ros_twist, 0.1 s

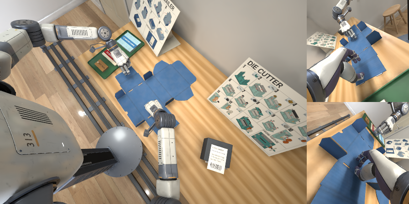R 430 -55 17, 14 4 -99, -2 100 3, 14, tips 17 47 117, 23 87 125, 6 64 121, -10 40 63, -21 39 57. L 455 259 54, -1 -17 -99, 6 98 -17, 41, tips 15 -19 124, 24 -75 125, 6 -75 125, -10 -40 66, -21 -39 60. Base. Camera 345 -238 798, 15 28 -95, 77 -64 -7

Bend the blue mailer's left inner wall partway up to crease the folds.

right_twist: {linear: {x: 0.000, y: 0.000, z: 0.000}, angular: {x: 0.00, y: 0.00, z: 0.00}}
right_gripper: {position: 0.050}
right_thumb: {thumb_x: 0.000, thumb_y: 0.000, thumb_z: 0.000}
right_index: {index_x: -0.002, index_y: -0.016, index_z: -0.003}
right_middle: {middle_x: 0.000, middle_y: 0.000, middle_z: 0.000}
right_ring: {ring_x: 0.000, ring_y: 0.000, ring_z: 0.000}
right_little: {little_x: 0.000, little_y: 0.000, little_z: 0.000}
left_twist: {linear: {x: 0.000, y: 0.000, z: 0.000}, angular: {x: 0.00, y: 0.00, z: 0.00}}
left_gripper: {position: 0.041}
left_thumb: {thumb_x: 0.000, thumb_y: 0.000, thumb_z: 0.000}
left_index: {index_x: 0.000, index_y: 0.000, index_z: 0.000}
left_middle: {middle_x: 0.000, middle_y: 0.000, middle_z: 0.000}
left_ring: {ring_x: 0.000, ring_y: 0.000, ring_z: 0.000}
left_little: {little_x: 0.000, little_y: 0.000, little_z: 0.000}
cmd_vel: {linear: {x: 0.000, y: 0.000}, angular: {z: 0.00}}
